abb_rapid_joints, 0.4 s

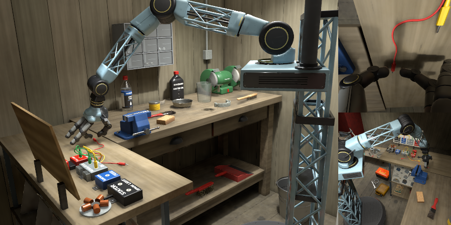R joints -5 68 18 76 -52 33 -3, 891 180 27, 26 -11 -96, 55 83 5, 24, tips 0 -25 158, 30 123 159, 0 22 160, -30 125 157. Torso joints 716. Base. Camera 33 1384 510, 34 -91 -25, -94 -34 -4
MoveAbsJ [-4.8,68.2,17.9,76.2,-52.3,33.0,-2.8], vmax, fine, tool0;
g_MoveTo 23.7;
Set_thumb [0.0,-24.9,158.0];
Set_index [30.3,122.7,158.8];
Set_middle [0.0,22.1,159.8];
Set_ring [-30.3,124.6,157.0];
Set_torso [715.7];
Set_base [0.0,0.0,0.0];

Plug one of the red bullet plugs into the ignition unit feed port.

MoveAbsJ [-5.1,68.4,17.5,75.9,-52.0,33.1,-1.8], vmax, fine, tool0;
g_MoveTo 23.6;
Set_thumb [0.0,-24.2,157.4];
Set_index [30.3,125.2,156.4];
Set_middle [0.0,21.8,159.6];
Set_ring [-30.3,123.7,157.9];
